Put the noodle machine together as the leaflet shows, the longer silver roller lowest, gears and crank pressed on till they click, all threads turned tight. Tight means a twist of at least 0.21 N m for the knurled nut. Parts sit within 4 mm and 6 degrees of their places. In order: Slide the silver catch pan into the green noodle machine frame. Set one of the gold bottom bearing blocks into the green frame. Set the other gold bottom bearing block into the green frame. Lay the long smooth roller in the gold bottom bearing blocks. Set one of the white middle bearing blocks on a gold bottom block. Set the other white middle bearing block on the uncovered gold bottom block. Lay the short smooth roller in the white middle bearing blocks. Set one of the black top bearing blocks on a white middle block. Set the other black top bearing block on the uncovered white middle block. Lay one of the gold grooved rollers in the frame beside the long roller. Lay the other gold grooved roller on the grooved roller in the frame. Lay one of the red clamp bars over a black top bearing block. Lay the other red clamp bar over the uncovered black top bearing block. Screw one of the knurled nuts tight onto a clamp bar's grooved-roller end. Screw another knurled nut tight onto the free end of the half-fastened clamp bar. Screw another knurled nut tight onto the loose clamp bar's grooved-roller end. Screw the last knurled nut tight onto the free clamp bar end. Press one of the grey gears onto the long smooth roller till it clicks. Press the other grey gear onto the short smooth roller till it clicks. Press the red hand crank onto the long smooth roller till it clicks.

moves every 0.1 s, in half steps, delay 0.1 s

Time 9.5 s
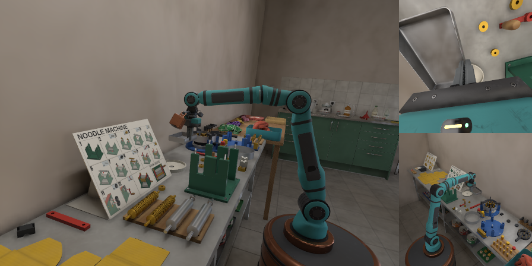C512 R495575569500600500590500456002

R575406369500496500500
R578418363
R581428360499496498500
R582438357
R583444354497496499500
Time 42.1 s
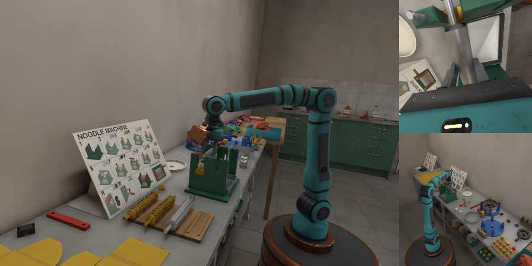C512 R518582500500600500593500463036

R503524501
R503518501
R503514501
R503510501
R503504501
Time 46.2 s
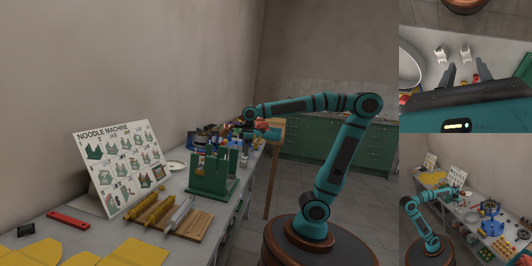C512 R573592565500600500497500400046

hold
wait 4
R501500497
hold
hold
hold
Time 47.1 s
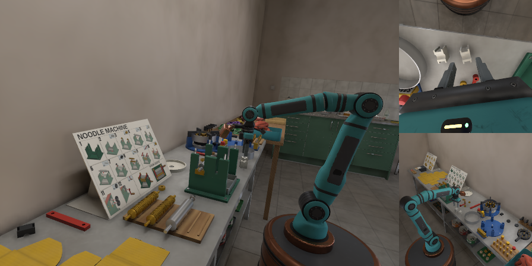C512 R573593565500600500497500400046

R501516497
R501534497
R501554497
R501562497
R502558499
R502546499
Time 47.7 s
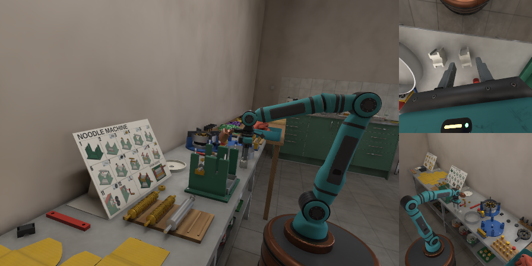C512 R573602565500600500497500400046

R502528499
hold
hold
R502500499498500501460
R502500499498500501460
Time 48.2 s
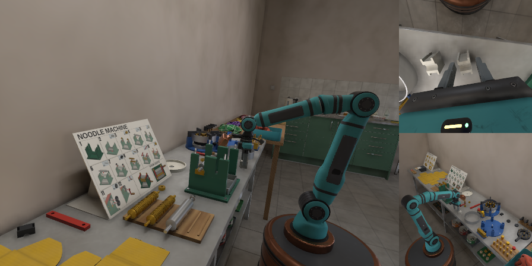C512 R573607565500600500497500400046

R502498499500500500460
hold
hold
hold
R498476496
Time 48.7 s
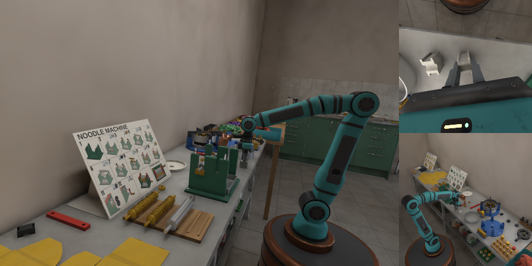C512 R573607565500600500497500400025

R491450491500502500500
R472416473500508500500
R448392453500512500500
R425382431498518501500
R409384416498522501500
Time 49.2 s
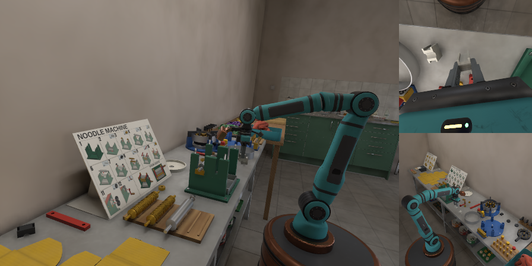C512 R566591558500600500491500400025

R398390406498526501500
R393396399500526500500
R389402397498526501500
R387408396498526501500
R387418397498524501500
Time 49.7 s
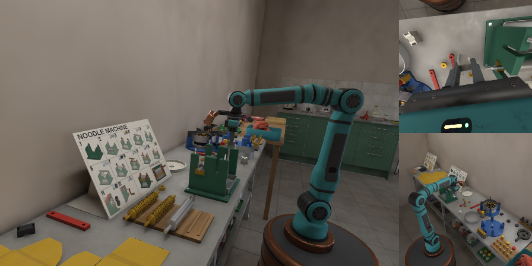C512 R544570538500600500473500404025

R393430399498520501500
R412454417500514500500
R434476438500510500500
R461496463
R481506482
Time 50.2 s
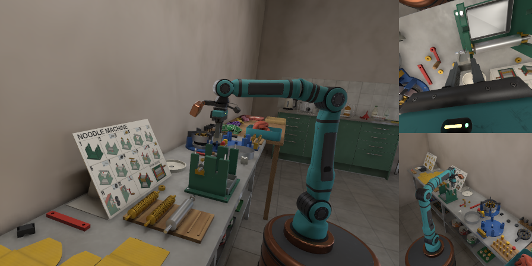C512 R527561522500600500463500407025

R493506494
R499504498498500501500
hold
R503498501
hold
hold
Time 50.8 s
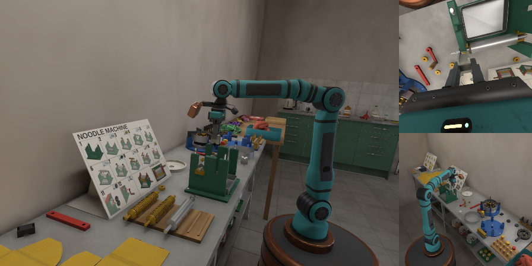C512 R526562521500600499463499407025

hold
hold
R503496503
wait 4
R503506501
R502514499
